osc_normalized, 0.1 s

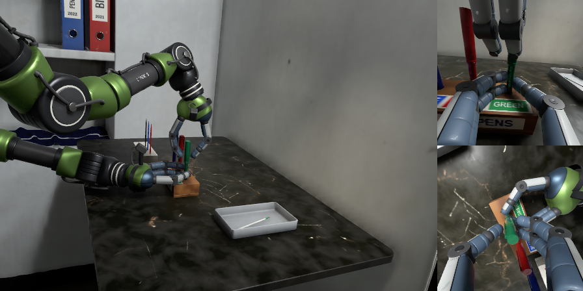R 572 148 872, -11 -3 -99, -97 20 10, 21, tips 0 -19 145, 12 19 147, -12 18 147. L 564 143 814, 100 9 0, 9 -100 -2, 4, tips 0 10 145, 12 -11 146, -12 -11 146. Base. Camera 347 -709 1161, 33 90 -29, 94 -31 9

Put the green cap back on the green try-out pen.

[-0.001, -0.001, 0.093, 0.000, 0.000, 0.000, 0.68, 0.000, 0.000, 0.000, 0.000, 0.000, 0.000, 0.000, 0.000, 0.000, 0.000, 0.000, 0.000, 0.000, 0.000, 0.000, 1.00, 0.000, 0.000, 0.000, 0.000, 0.000, 0.000, 0.000, 0.000, 0.000, 0.000, 0.000, 0.000]
